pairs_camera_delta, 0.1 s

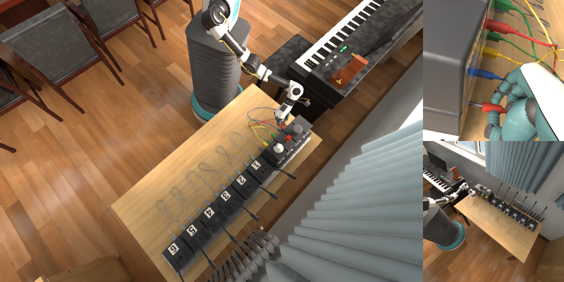R 450 -107 1281, 21 63 75, -83 52 -20, 1, tips 15 34 107, 19 55 108, 6 45 63, -10 43 56, -22 42 51. Base. Camera 1199, 0 -35 -94

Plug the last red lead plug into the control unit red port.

position x=+6 y=+6 z=-3 rotation rx=+0.0 ry=+0.1 rz=-0.1 grip=-1 thumb thumb_x=+2 thumb_y=+8 thumb_z=-5 index index_x=+2 index_y=-11 index_z=-7 middle middle_x=+0 middle_y=+0 middle_z=+0 ring ring_x=+0 ring_y=+0 ring_z=+0 little little_x=+1 little_y=-1 little_z=+0
